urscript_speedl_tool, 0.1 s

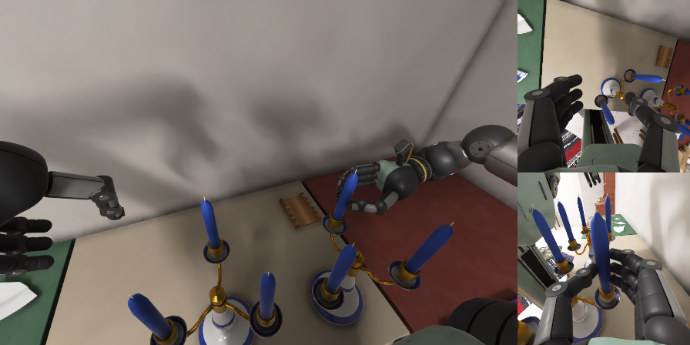R 187 350 317, -93 21 -31, -32 0 95, 14, tips 0 -16 144, 23 15 146, 0 16 146, -23 15 146. L -215 219 156, 1 94 34, 89 -17 42, 64, tips 0 42 145, 23 -40 147, 0 -40 147, -23 -40 147. Base. Camera 620, 0 66 75, 100 0 0

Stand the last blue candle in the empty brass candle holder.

speedl(in_tool([0.000, 0.000, 0.000, 0.00, 0.00, 0.00]), a=5) # right
rq_move(255) # right
set_thumb([0.000, 0.000, 0.000]) # right
set_index([0.000, 0.000, 0.000]) # right
set_middle([0.000, -0.012, -0.003]) # right
set_ring([0.000, 0.000, 0.000]) # right
speedl(in_tool([0.000, 0.000, 0.000, 0.00, 0.00, 0.00]), a=5) # left
rq_move(125) # left
set_thumb([0.000, 0.000, 0.000]) # left
set_index([0.000, 0.000, 0.000]) # left
set_middle([0.000, 0.000, 0.000]) # left
set_ring([0.000, 0.000, 0.000]) # left
set_base([0.000, 0.000, 0.00])
